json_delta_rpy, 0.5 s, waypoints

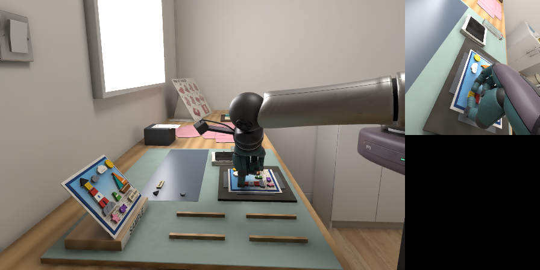R 495 -47 843, -1 -3 -100, -34 -94 3, 4, tips 18 33 106, 18 59 108, 7 43 68, -10 41 60, -21 40 55. Base. Camera 703 597 1123, -16 -96 -22, -99 17 -2

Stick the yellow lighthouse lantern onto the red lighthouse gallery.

{"arm": {"position": {"x": 0.5, "y": 1.6, "z": 9.4}, "rotation": {"roll": 4.3, "pitch": -1.6, "yaw": 0.0}, "grip": 0.06, "thumb": {"thumb_x": 0.1, "thumb_y": -1.4, "thumb_z": -0.4}, "index": {"index_x": 0.0, "index_y": 3.0, "index_z": 0.0}, "middle": {"middle_x": -1.0, "middle_y": -0.2, "middle_z": 5.6}, "ring": {"ring_x": 0.0, "ring_y": -1.0, "ring_z": 4.0}, "little": {"little_x": -0.2, "little_y": -1.3, "little_z": 4.6}}, "base": {"forward": 0.0, "left": 0.1, "turn_left": 0.0}}
